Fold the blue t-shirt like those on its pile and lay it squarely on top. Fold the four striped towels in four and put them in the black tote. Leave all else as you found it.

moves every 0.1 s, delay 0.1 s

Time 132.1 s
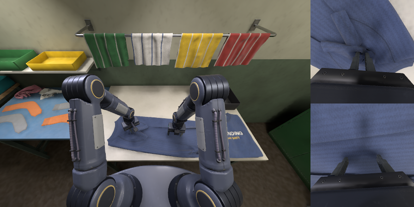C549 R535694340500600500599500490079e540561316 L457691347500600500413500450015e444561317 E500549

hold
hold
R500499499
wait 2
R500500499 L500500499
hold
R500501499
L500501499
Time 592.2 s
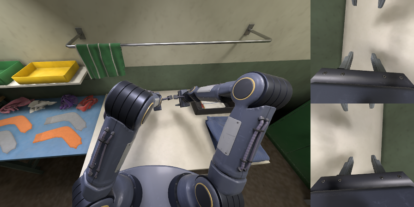C549 R538652389469580551486443581050e567550303 L505652383513580559514557419050e485551293 E500549

B479566510
B480562509
B480561509
B482555509
B483552508
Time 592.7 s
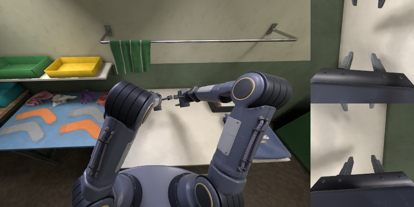C549 R538652389469580551486443581050e567550304 L505652383513580559514558419050e485551293 E500549

B485547507
B487541506
B488537506
B490531504
B492525504
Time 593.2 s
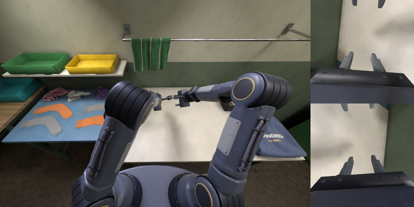C549 R538652389469580551486443581050e567550304 L505652383513580559514558419050e485551293 E500549

B494519503
B496512502
hold
hold
hold
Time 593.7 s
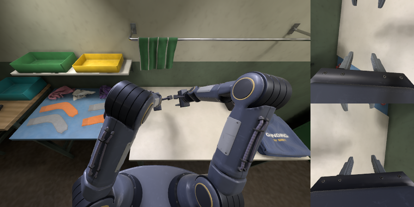C549 R538652389469580551486443581050e566550304 L505652383513580559514558419050e484551293 E500549

hold
hold
hold
hold
R497499500504501500500 L494498500504501500500
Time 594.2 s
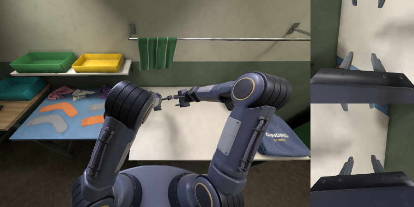C549 R538652389469580551486443581050e566550303 L505652383513580559514558419050e484551293 E500549

R495498501509502501500 L488498501509502501500
R493497501513503501500 L483496503513502501500
R493496501516504501500 L481495505516503502500
R493494502518505501500e548527503 L479494506518504502500
R493492503518504501500e540530506 L480494506518504502500
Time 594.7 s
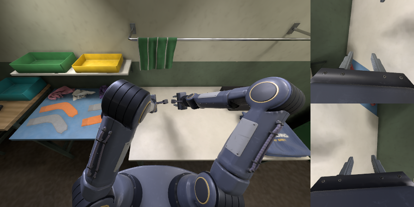C549 R535651390472565570491425566050e584558304 L496650386514563576508576435050e482550294 E500549

R491491503518504502500e531531509 L481493506518503501500
R493490502519504502500 L482492507518503502500
R493490502518504502500 L484491507517503502500
R493491501518504502500 L485491507517503502500
R494491501518504502500 L487491507518503501500
